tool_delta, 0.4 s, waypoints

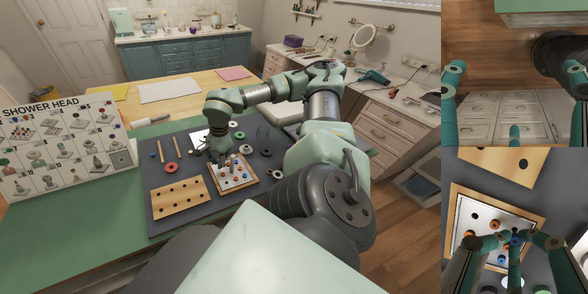R -3 483 402, 0 100 0, -24 0 97, 12, tips 0 -13 146, 12 7 146, -13 7 146. L -490 287 -140, 0 100 0, 63 0 77, 142, tips 0 82 147, 71 -41 147, -71 -41 147. Base. Head -51 45. Camera 549, 0 71 71, 100 0 0

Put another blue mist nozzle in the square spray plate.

R500500518500500500488t500508496i489494494m510494494 L500500500 B500500500
